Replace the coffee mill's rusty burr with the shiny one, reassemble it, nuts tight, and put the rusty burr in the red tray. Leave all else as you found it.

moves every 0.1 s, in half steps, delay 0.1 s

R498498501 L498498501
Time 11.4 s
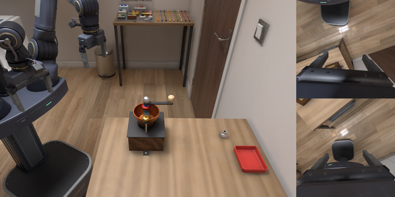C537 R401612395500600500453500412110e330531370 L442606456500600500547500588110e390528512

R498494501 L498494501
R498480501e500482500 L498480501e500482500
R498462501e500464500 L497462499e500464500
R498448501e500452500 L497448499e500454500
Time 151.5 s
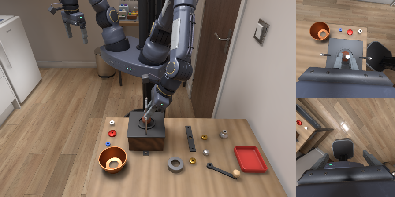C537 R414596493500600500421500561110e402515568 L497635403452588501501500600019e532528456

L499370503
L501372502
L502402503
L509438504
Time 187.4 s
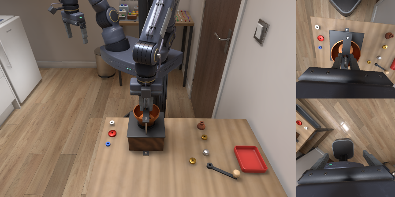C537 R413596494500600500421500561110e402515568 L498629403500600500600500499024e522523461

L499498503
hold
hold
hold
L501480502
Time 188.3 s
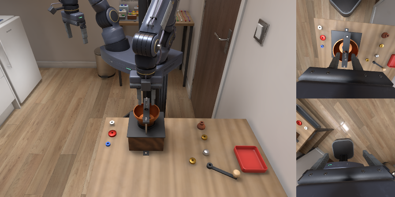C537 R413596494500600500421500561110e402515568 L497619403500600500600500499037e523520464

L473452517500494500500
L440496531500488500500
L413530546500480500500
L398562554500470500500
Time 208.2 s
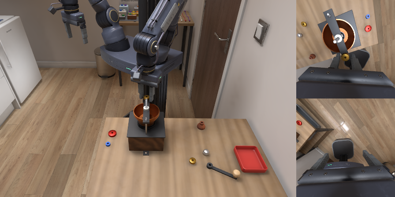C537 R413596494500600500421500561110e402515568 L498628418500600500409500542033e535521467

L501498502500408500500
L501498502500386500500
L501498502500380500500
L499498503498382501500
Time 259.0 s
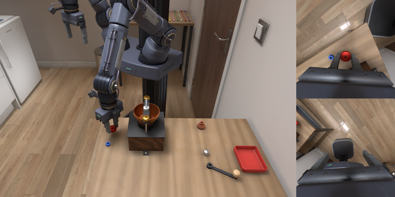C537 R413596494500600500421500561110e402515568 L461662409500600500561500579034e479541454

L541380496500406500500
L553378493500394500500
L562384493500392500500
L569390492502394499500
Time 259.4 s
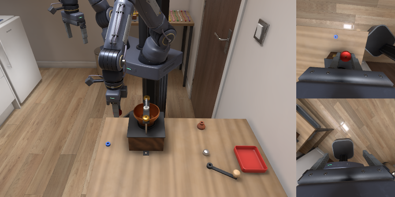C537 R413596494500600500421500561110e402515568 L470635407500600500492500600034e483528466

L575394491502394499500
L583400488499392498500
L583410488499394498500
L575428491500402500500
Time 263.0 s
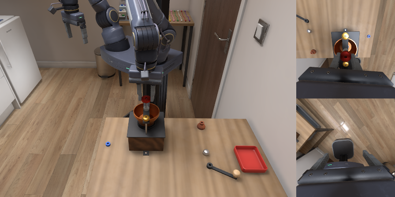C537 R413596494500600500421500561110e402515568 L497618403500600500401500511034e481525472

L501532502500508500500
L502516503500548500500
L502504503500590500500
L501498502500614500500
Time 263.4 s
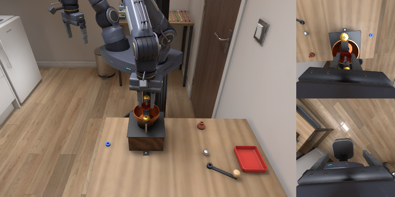C537 R413596494500600500421500561110e402515568 L498625403500600500403500524034e481527469

L501500502501618502500
L501500502501618502500
L501500502500618500500
L501500502500620500500
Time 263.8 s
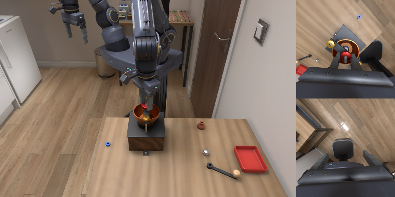C537 R413596494500600500421500561110e402515568 L497625403500600500453500588034e492523468

L501500502501618502500
L501500502501618502500
L501500502500620500500
L501500502500618500500
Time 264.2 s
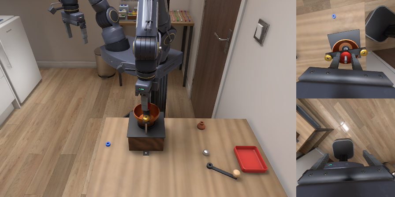C537 R413596494500600500421500561110e402515568 L497625403500600500536500593034e502520467

L501500502500620500500
L501500502500622500500
L501498502500620500500
L501498502500618500500
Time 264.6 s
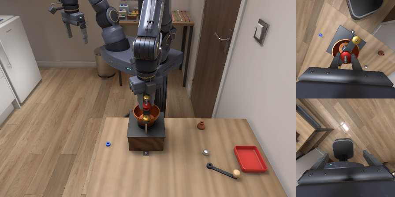C537 R413596494500600500421500561110e402515568 L498625403500600500590500544034e510520465

L501498502500618500500
L500498500500618500500
L500498500500618500500
L500498500500622500500
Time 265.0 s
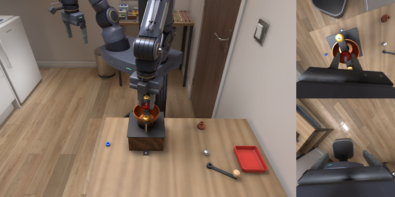C537 R413596494500600500421500561110e402515568 L498625403500600500588500452034e516520464

L500500500500620500500
L500500500500618500500
L500500500500618500500
L498500501500622500500
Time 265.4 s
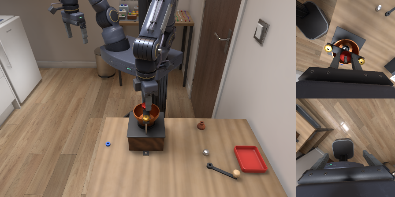C537 R413596494500600500421500561110e402515568 L498625403500600500522500402034e521521463

L499500503500618500500e513504495
L499498503501618502500
L499498503501618502500
L499498503500618500500
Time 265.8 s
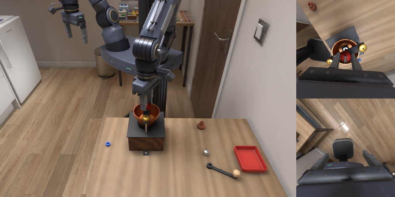C537 R413596494500600500421500561110e402515568 L498625403500600500439500420034e525522462

L499498503500622500500
L499498503500622500500
L499500503500610500510
L499498503500572500500
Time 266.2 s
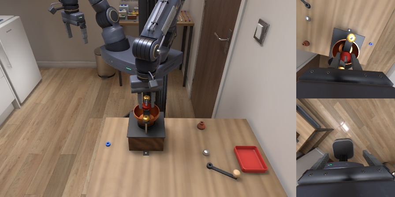C537 R413596494500600500421500561110e402515568 L498625403500600500400500493034e529524461

hold
L501498502500506500500
hold
hold
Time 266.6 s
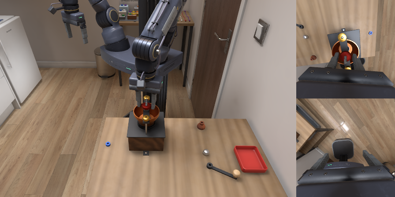C537 R413596494500600500421500561110e402515568 L497625403500600500403500525044e531524460

L501500502500490500500
L500500504500450500500
L500498504500408500500
L499496503500384500500
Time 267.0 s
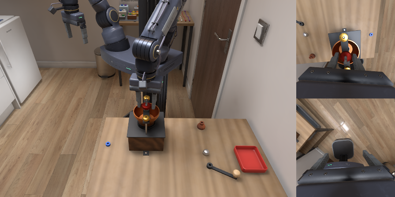C537 R413596494500600500421500561110e402515568 L498625403500600500401500512044e530524460

L501498502500380500500
L501498502500378500500
L499498503500376500500
L499498503500376500500
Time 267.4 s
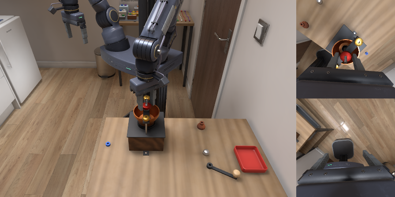C537 R413596494500600500421500561110e402515568 L498625403500600501425500434044e527523461

L499500503500376500500
L501498502499380498500
L501498502499378498500e470494508
L499498503500378500500
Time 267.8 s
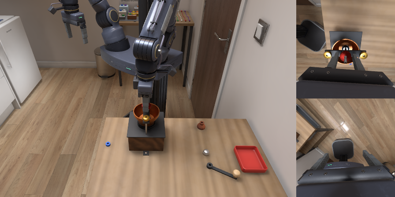C537 R413596494500600500421500561110e402515568 L498625403500600500502500400044e522521462

L499498503500378500500
L501498502500378500500
L501498502500380500500
L499498503500378500500
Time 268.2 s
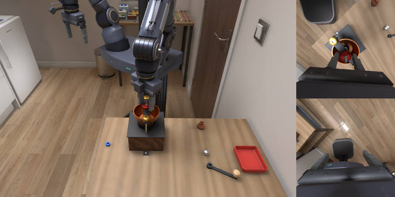C537 R413596494500600500421500561110e402515568 L498625403500600500571500429044e517521464

L499498503500380500500
L501498502500378500500
L501500502500378500500
L501500502500376500500
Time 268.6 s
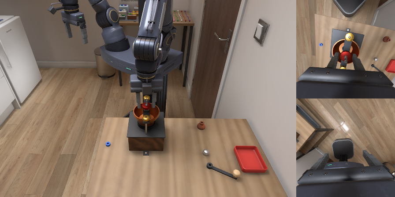C537 R413596494500600500421500561110e402515568 L498625403500600500598500519044e511520465

L502498503500378500500e456502508
L502498503500376500500
L499498503499382498500
L499498503500380500500
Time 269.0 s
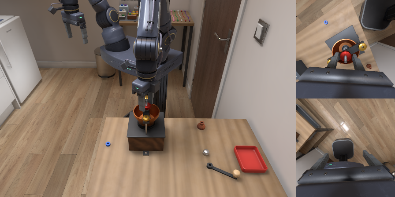C537 R413596494500600500421500561110e402515568 L498625403500600500548500588044e503520466

L501498502500380500500
L501498502500376500500
L501500502499380498500
L501500502500378500500
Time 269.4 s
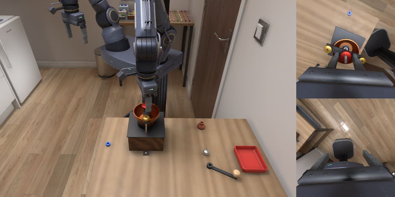C537 R413596494500600500421500561110e402515568 L498625403500600500474500596044e493522468

L501498502500376500500
L501498502500380500500
L499498503499388498484
L501500502499426498500
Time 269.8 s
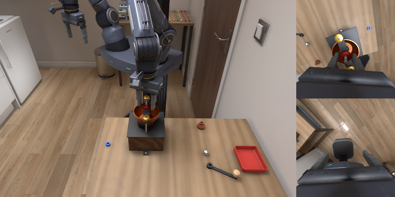C537 R413596494500600500421500561110e402515568 L498625403500600500405500532044e483526469

L501498502500470500500
hold
hold
hold
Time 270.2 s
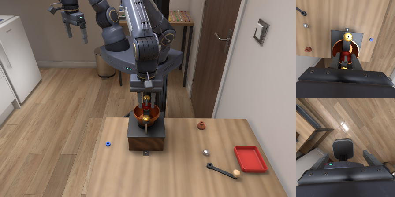C537 R413596494500600500421500561110e402515568 L498625403500600500400500499035e479528469

hold
L501498502500500500492
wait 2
L501500502500550500500
L501500502500598500500
L501500502500620500500
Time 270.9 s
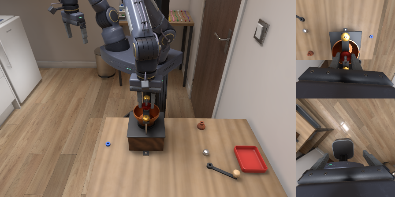C537 R413596494500600500421500561110e402515568 L498625403500600500401500511035e480528469

L501500502500620500500
L501500502500622500500
L501500502501622502500
L501500502501624502500
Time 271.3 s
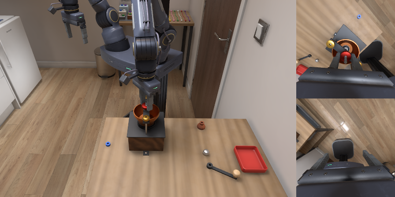C537 R413596494500600500421500561110e402515568 L498625403501600500453500588035e491523468

L501500502501622502500
L501500502501622502500
L501500502501620502500
L501500502500622500500
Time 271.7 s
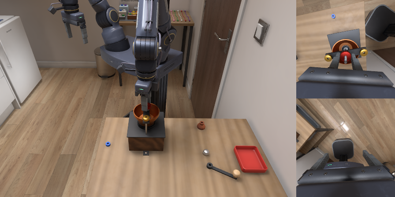C537 R413596494500600500421500561110e402515568 L498625403500600500527500596035e501521467

L501500502500622500500
L501500502500622500500
L501500502500620500500
L501500502500620500500
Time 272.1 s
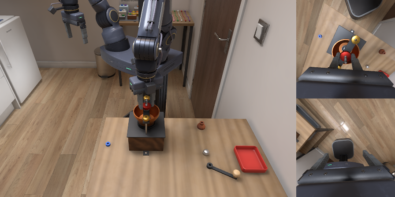C537 R413596494500600500421500561110e402515568 L498625403500600500595500531035e510520465

L501500502500624500500
L501500502500620500500
L500500500500622500500
L500500500500622500500
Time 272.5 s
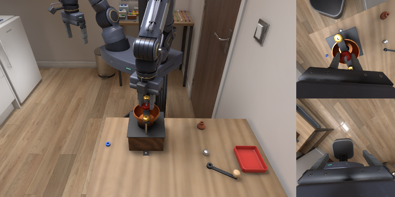C537 R413596494500600500421500561110e402515568 L498625403500600500585500447035e516520464

L500500500500624500500e517504493
L501500502500622500500
L499500503500620500500
L499500503500622500500
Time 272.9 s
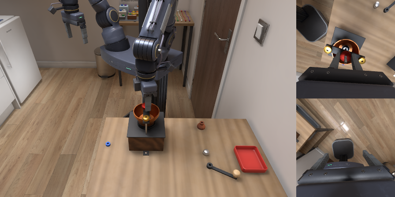C537 R413596494500600500421500561110e402515568 L498625403500600500514500401035e521521463

L499500503500622500500
L499500503500622500500
L499500503500622500500
L499500503500624500500
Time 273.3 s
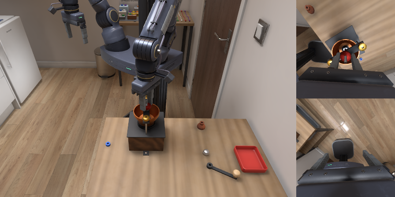C537 R413596494500600500421500561110e402515568 L498625403500600500433500425035e525522462

L499500503500624500500
L499500503500624500500
L499500503500612500510
L501500502500574500509
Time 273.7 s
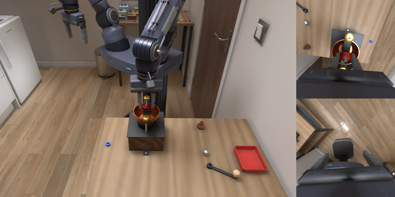C537 R413596494500600500421500561110e402515568 L498625403500600500400500492035e530524461

L501500502500528500500
hold
L499498503500492500500
L499496503500450500500
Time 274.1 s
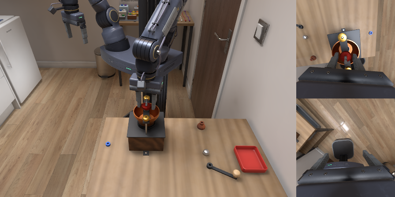C537 R413596494500600500421500561110e402515568 L498626403500600500403500525044e531524460

L501496502500406500500
L501498502500382500500
L499498503500382500500
L499498503500376500500
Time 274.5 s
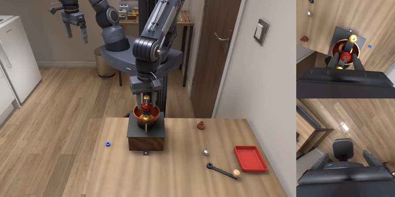C537 R413596494500600500421500561110e402515568 L498626403500600500404500472044e529523461

L501498502500378500500
L501498502500380500500
L499498503500378500500
L499498503500378500500e469494506
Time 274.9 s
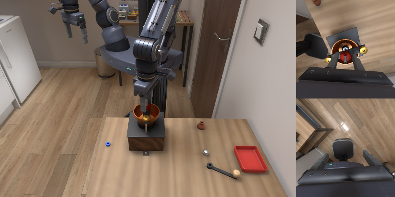C537 R413596494500600500421500561110e402515568 L498625403500600500470500404044e525522462

L499500503500378500500
L501498502500380500500
L502498503500378500500
L502498503500376500500
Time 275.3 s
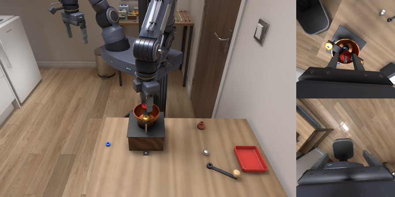C537 R413596494500600500421500561110e402515568 L498626403500600500554500416044e519521463

L499498503500380500500
L499498503500378500500
L501498502500380500500
L501500502500380500500
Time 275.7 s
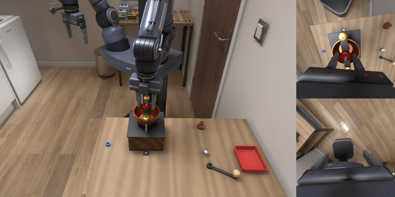C537 R413596494500600500421500561110e402515568 L498625403500600500599500488044e514520464

L501500502500380500500
L499498503500378500500
L501498502500380500500
L501498502500378500500
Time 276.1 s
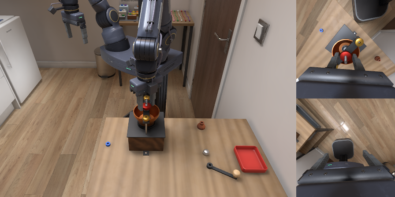C537 R413596494500600500421500561110e402515568 L498626403500600500580500560044e507520465

L501498502500376500500
L499498503500380500500e449508508
L501498502500380500500
L501500502500378500500
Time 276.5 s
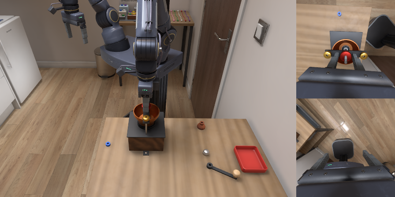C537 R413596494500600500421500561110e402515568 L498626403500600500496500600044e499521467

L501500502500378500500
L500498504500380500500
L501498502499378498500
L501498502499378498500
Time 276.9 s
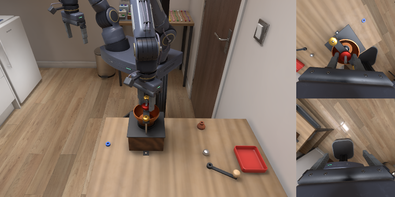C537 R413596494500600500421500561110e402515568 L498626403500600500428500569044e488524468

L501500502500386500484
L501498502500426500500
L501498502500472500500
hold
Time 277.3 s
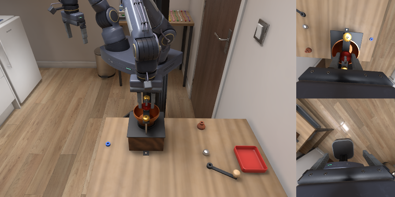C537 R413596494500600500421500561110e402515568 L498626403500600500400500500035e479528469

hold
hold
L501498502500548500493
L501498502500598500504
L501498502500620500500
